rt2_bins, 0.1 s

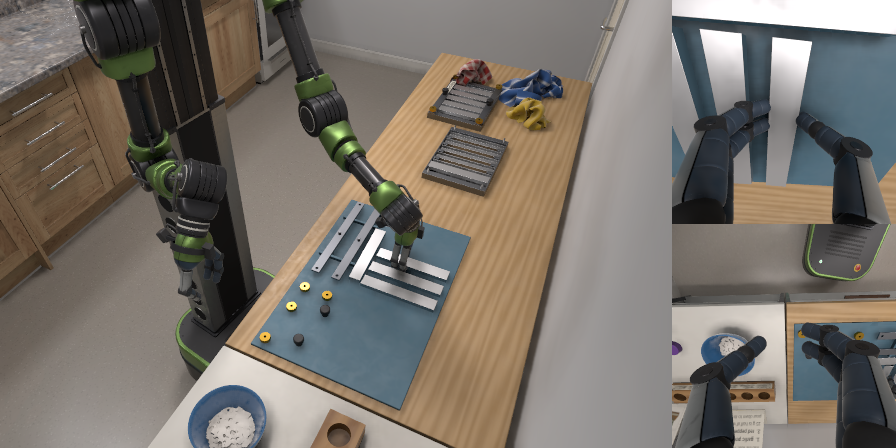R 343 -365 1084, 0 0 -100, -23 97 0, 39, tips 0 -28 145, 12 27 147, -12 27 147. L 571 107 885, 0 0 -100, -17 99 0, 27, tips 0 22 145, 12 -22 146, -12 -22 146. Base. Camera 956 -752 1904, -42 59 -69, 82 58 0

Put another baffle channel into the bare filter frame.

0 128 128 128 128 128 128 177 128 128 128 128 128 128 128 128 128 128 128 129 128 128 128 232 128 128 128 128 129 128 128 128 128 128 128 128
